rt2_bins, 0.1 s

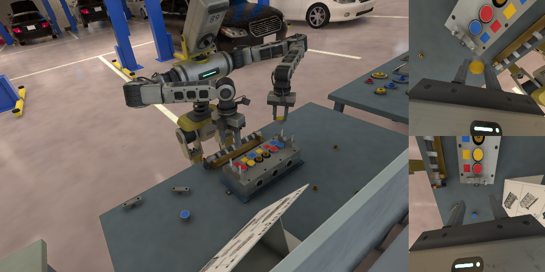R 462 -160 261, 0 0 -100, 96 27 0, 54. L 409 164 199, 0 0 -100, -86 -51 0, 35. Base. Camera 994 -536 758, -73 38 -57, 54 83 -14

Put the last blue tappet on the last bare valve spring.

0 127 110 123 128 128 128 131 135 110 130 128 128 128 198 128 128 128
